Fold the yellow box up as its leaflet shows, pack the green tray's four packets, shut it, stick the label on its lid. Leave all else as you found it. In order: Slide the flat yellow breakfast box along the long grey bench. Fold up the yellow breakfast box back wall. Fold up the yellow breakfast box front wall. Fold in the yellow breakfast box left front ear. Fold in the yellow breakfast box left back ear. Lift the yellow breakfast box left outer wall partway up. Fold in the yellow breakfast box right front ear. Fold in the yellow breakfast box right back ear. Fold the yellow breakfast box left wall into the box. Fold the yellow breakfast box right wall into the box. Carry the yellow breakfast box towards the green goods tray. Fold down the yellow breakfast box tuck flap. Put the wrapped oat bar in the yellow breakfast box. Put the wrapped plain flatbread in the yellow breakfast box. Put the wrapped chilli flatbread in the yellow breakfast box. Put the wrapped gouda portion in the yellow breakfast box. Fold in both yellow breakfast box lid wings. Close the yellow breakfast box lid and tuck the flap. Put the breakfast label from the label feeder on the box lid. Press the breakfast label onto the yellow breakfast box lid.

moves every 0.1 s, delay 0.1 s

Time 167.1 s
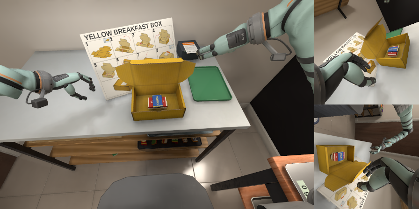C555 R541563342473570567409505458028t513519605i518560605m503560605e614571286 L439593327527596509450522416028t513481605i518440605m503440605e380512258

R520525524505472507500
R518536525505474506500
R516542524504478505500
R511537518503485502500
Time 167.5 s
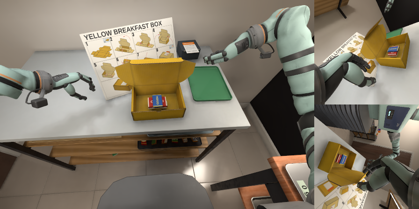C555 R549578354438560551436499423028t513519605i518560605m503560605e607581289 L439593327527596509450522416028t513481605i518440605m503440605e380512258

R506527511502491500500
R502514504
R500503500
hold
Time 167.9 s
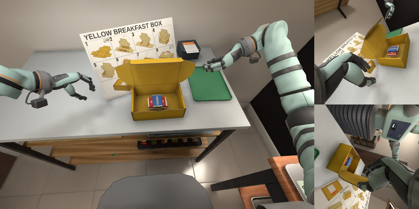C555 R551586357433558546443500418028t513519605i518560605m503560605e604582290 L439593327527596509450522416028t513481605i518440605m503440605e380512257

hold
hold
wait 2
R499499499
L500498499
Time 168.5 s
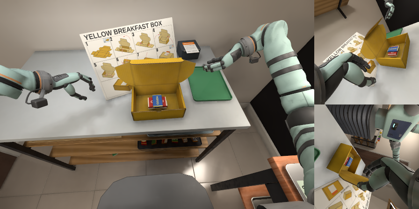C555 R551586357434559547442500418028t513519605i518560605m503560605e604582290 L439593327527596509450522416028t513481605i518440605m503440605e380512257

hold
R500498499
hold
L501498500501501500500
L505497501504506501500
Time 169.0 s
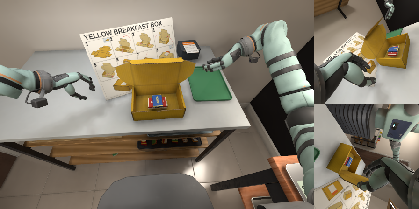C555 R550586357434559547442500418028t513519605i518560605m503560605e603582291 L439593327527596509450522416028t513481605i518440605m503440605e380512258

L511494504510515502500
L518491507516525503500
L524489507522533505500e498516513
L525488506528539506500
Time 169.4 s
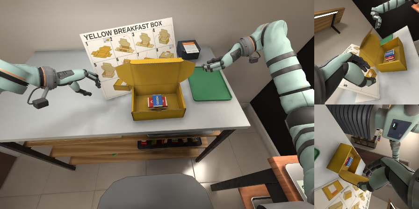C555 R550586357434559547442500418028t513519605i518560605m503560605e604582291 L445591330527594518428533438028t513481605i518440605m503440605e380515260

L522488503533543506500
L517489501536544506500e494530511
L510493500537542506500e493533509
L501497500536538507500e494532507
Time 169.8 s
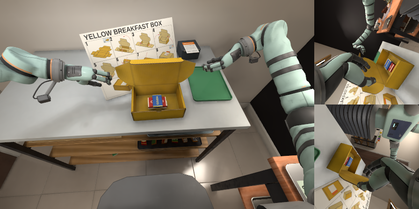C555 R550586357434559547442500418028t513519605i518560605m503560605e603582291 L454586333538582543408536513028t513481605i518440605m503440606e378525265

L495498500532532507500e495527504
Re499500501 L490500500527526506500e495525501
Re499500501 L488502500522520505500e496521499
L490502500515513504500e498515500
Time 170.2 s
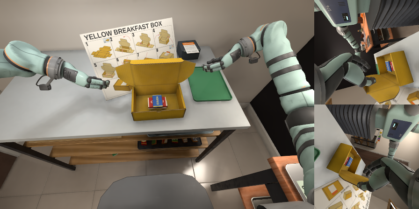C555 R550586357434559547442500418028t513519605i518560605m503560605e604582290 L452586333554563555423509564028t513481605i518440605m503440605e375537266

L495500499508507502500e499508500
L498499499
L500498499
hold
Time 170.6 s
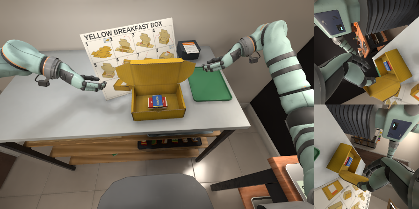C555 R550586357434559547442500418028t513519605i518560605m503560605e604582291 L450587334558559557430500571028t513481605i518440605m503440605e374541266

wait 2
L500498500
L501498505
L502498511
L502498524
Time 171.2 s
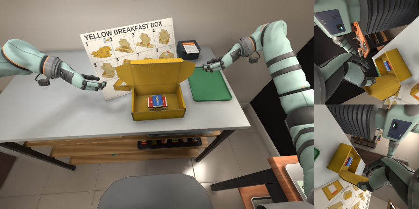C555 R550586357434559547442500418028t513519605i518560605m503560605e604582291 L450586335558559557430500571028t513481605i518440605m503440605e375541267

L503498533
L503498528501499500500
L502498517
L500498506
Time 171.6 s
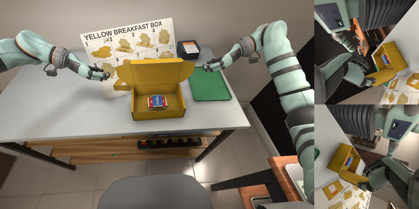C555 R550586357434559547442500418028t513519605i518560605m503560605e603582290 L451586346558559557430500571028t513481605i518440605m503440605e380544275

L500498500
hold
hold
R494504502 L504504503
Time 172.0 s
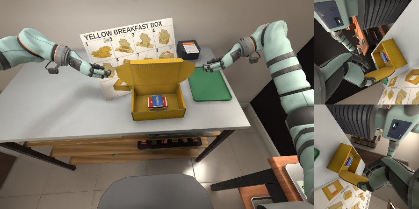C555 R550586357434559547442500418028t513519605i518560605m503560605e604582291 L451586349557559557429500571028t513481605i518440605m503440605e381544277

R487509505 L510510508500501500500
R481515509 L515515513
R477519512 L518519516
R477518512500500500500 L518518516
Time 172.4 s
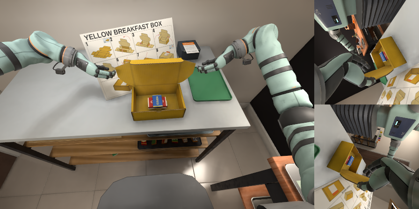C555 R545590360434559546442500418028t513519605i518560605m503560605e599585293 L455590352558559557430500572028t513481605i518440605m503440605e385547281

R481514510 L516514513
R490507504 L509507506
R497500500 L503501500
R500498498
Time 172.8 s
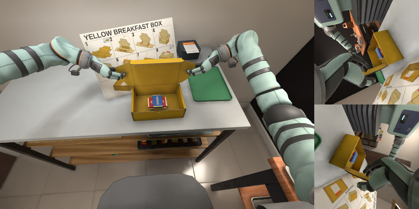C555 R538597364434559546443500418028t513519605i518560605m503560605e592587295 L462597358558559556430500572028t513481605i518440605m503440605e391552287

hold
hold
hold
Rt500506500i500495500m500495500 Lt500494500i500505500m500506500
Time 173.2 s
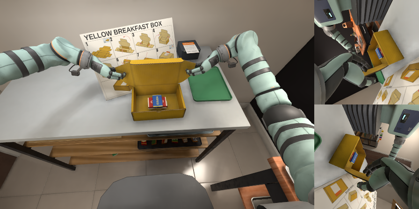C555 R537597364434559546442500418028t513519605i518560605m503560605e592587296 L462597358558559557430500571028t513481605i518440605m503440605e391552288

hold
Ri500495500m500494500 Lt500494500i500505500m500506500
Rt500505500i500495500m500494500 Lt500494500i500505500m500506500
Rt500505500i500495500m500494500 Lt500495500i500505500m500506500
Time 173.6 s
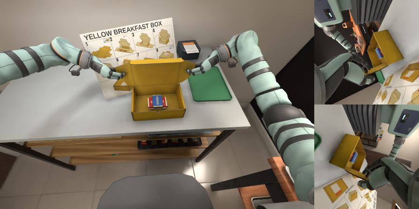C555 R537597364434559546442500418018t513524605i518555605m503555606e592587296 L462597358558559557430500571017t513475605i518445605m503446606e391552287

Rt500505500i500495500m500494500 Lt500495500i500505500m500506500
Rt500500499i500494500m500499500 Lt500500499i500505500m500501499
Ri500494500m500500499 Lt500500499i500505500
Ri500494500 Li500505500
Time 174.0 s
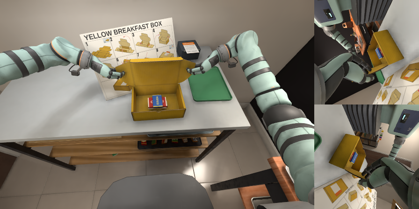C555 R538597364434559546443500418011t513527605i518549606m503551607e592587296 L462597358558559557430500571010t513472605i518451605m503449607e391552287

Rt500501500m500497499 Li500506500
Rt500508498i499496497m500495498 Lt500495499i500503499m500502499
Rt501516495i499492495m500493497 Lt501488496i499506496m500505498
Rt502521492i499490494m501491496 Lt502481493i499510494m501507497
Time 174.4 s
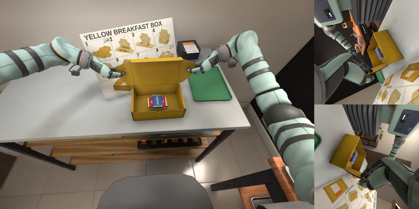C555 R537597364434559546443500418008t513527604i518543605m503551606e592587296 L462597358558559557430500571008t513473604i518456606m503449605e391552287

Rt502517494 Lt502481492i499511493
Lt502483494m501507498
Lt502485494
Rm500492497 Li499510495m500507497
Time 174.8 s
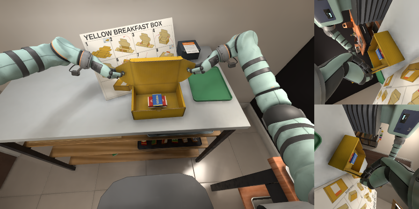C555 R537597364434559546443500418002t513531603i517542604m504549605e592587296 L462597358558559557430500572001t512468603i517457604m504451605e391552287

Rt502516494
hold
hold
hold
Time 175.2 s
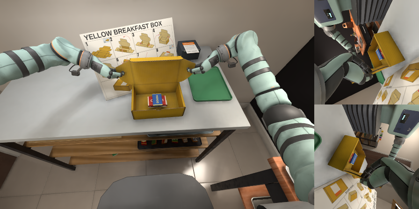C555 R537597364434559546443500418001t513532603i517542604m504548605e592587296 L462597358558559557430500572001t512468603i517457604m504451605e391552287

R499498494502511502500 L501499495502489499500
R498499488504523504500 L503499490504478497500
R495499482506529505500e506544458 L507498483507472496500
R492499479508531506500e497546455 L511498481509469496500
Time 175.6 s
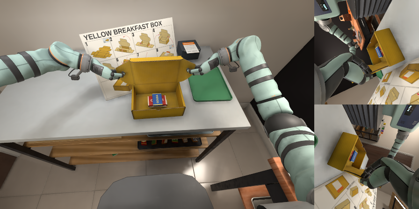C555 R537597362441556558430500428001t512532603i517542604m504549605e595594288 L462597356549556566420500560002t511468603i516457604m504451605e386552282

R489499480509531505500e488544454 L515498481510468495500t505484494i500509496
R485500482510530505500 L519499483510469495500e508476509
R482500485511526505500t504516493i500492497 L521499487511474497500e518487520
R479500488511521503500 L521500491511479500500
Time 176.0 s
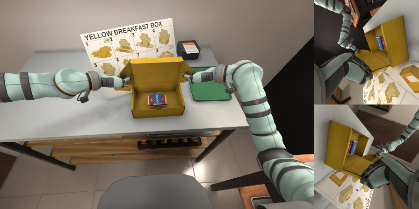C555 R533597356470543585406501467000t512531603i517542603m504546604e590613270 L468597351516543589402501518000t512468603i517458604m504453604e383545280

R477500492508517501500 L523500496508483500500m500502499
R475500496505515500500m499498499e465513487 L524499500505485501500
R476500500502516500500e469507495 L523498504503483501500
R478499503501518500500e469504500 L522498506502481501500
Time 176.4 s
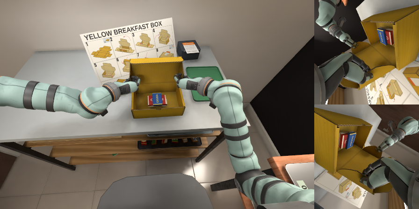C555 R525597353495532595400500495000t514532603i519542604m504544603e574623260 L476597349491532594400500490000t513467603i517457604m504455603e394548290

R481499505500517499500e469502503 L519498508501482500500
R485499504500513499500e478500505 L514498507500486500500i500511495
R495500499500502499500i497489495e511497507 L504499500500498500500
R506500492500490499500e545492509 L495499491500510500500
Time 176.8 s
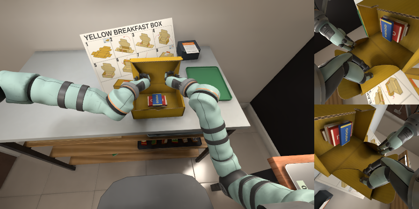C555 R518597355518531593402499520000t515533603i520544605m503544603e565624260 L483597352467532589406500465000t513467603i517456605m504455603e406555298

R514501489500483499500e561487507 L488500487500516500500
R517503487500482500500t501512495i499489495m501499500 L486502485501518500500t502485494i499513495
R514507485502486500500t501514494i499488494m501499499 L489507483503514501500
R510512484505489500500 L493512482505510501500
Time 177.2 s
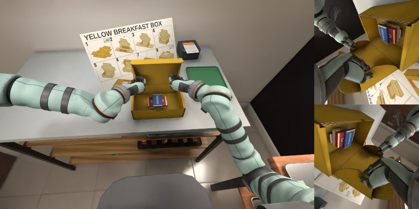C555 R522598351500530595400500500000t514533603i518544605m503544604e584619261 L479598347486531594401500485000t514466603i518456605m504455603e397551292

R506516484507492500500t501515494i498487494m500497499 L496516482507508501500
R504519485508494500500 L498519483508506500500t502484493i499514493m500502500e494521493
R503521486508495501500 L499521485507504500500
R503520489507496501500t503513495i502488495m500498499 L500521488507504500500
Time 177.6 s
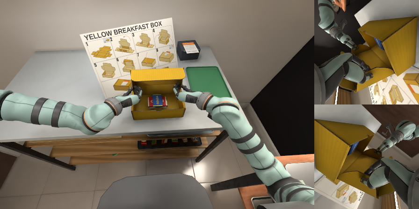C555 R525604344487521597401500487000t512533603i514544605m504544604e596617252 L477604340498521598400500498000t512467603i517456605m504455603e391557288

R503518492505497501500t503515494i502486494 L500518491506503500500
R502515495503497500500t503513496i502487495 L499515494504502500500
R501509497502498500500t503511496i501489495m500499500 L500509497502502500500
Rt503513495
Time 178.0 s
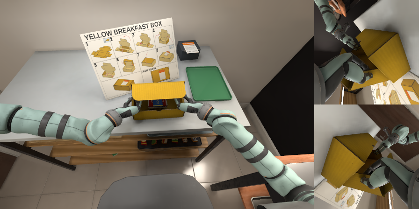C555 R526613340482512598402500482000t512533603i517543605m504544604e604613248 L477613336503512599400500503000t512466603i516457605m504455603e391566286

Rt503516493i500487494m500498499
hold
Rt502512495i500490495m500498499
Rt501504499i499496499m500499500
Rt500499500i499500500m500501500
Rt500498500i500501500m500502500
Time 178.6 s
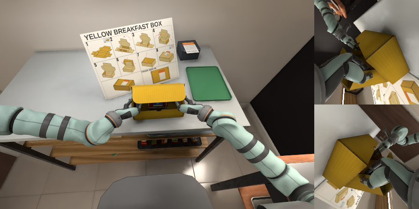C555 R526613340481512598402500481000t512533603i516544605m503544604e605612248 L477613336503512599400500503000t512466603i516456605m504455604e391566286

Rt500498500i500502499m500502500
Rt500498500i500503499m500503500 L500499499
Rt501495500i500508500m500507500
Rt501486501i500514501m500513501
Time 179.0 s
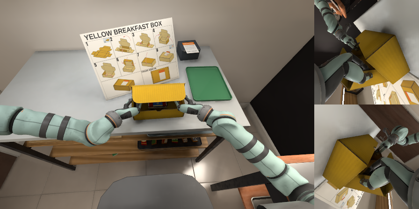C555 R526613340481512598402500481005t512529603i516546604m503547604e604612248 L477613336503512599400500503000t512466603i516456605m504455604e391566285

Rt501479500i501518501m500517501
Rt501474499i501519500m500518501
Rt500483500i501516500m500517500
Rt500493500m500511500
